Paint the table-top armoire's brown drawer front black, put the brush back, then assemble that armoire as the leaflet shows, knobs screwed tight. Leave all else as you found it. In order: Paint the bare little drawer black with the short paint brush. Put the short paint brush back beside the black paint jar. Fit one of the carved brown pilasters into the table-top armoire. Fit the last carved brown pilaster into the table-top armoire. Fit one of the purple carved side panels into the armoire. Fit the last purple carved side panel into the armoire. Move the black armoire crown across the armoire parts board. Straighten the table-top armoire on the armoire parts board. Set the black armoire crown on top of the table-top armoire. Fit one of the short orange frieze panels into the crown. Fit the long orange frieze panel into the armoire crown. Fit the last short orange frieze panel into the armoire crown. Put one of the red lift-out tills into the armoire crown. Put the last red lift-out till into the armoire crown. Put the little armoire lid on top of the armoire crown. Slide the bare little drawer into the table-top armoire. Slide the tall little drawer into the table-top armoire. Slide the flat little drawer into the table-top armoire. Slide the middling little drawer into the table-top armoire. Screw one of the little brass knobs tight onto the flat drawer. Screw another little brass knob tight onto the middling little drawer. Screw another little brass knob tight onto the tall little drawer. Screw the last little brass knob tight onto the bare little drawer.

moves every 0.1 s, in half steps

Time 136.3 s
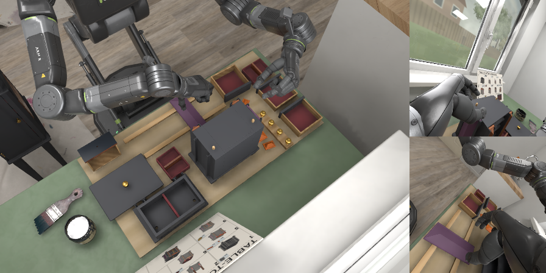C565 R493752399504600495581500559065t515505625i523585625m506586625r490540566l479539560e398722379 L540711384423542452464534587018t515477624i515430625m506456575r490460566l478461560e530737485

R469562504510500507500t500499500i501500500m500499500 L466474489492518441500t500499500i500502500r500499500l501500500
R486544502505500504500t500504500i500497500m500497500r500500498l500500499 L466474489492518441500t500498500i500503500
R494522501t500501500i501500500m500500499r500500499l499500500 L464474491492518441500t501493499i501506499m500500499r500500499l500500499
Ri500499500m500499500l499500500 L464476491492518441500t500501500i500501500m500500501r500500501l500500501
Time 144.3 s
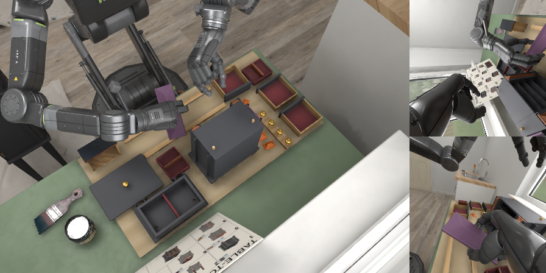C565 R475742384518586548595472515051t515513624i523580625m506579625r490542557l479539553e374727380 L508693374542571443580500560014t515474624i516433625m506456574r490460566l478461560e533706467

R483436437550536490500
R494436435548536489500
R504434438548534489500
R516428439547534488500e501496498
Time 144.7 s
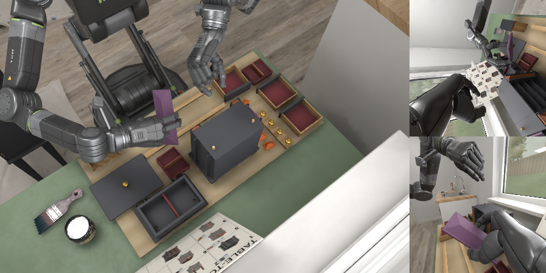C565 R474728370539563567591466479051t515513624i523579625m506579625r490542557l479539553e370728381 L508693374542571443580500560014t515474624i516433625m506456574r490460566l478461560e533706467

R526426442548534486500
R538424443548536486500
R547428448548534486500
R556430452546534485500
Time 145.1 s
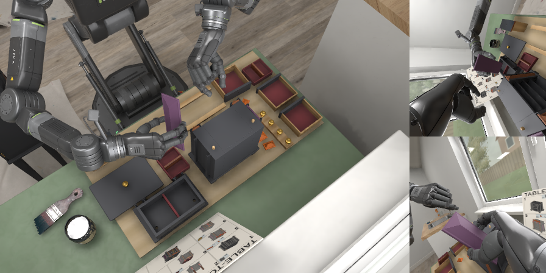C565 R482712358562533571579470446051t515513624i523579625m506579625r490542557l479539553e373727380 L508693374542571443580500560014t515474624i516433625m506456574r490460566l478461560e533706467

R563438460545534484500
R563456470538530486500
R554478481530524490500
R537500491520516493500e518508503
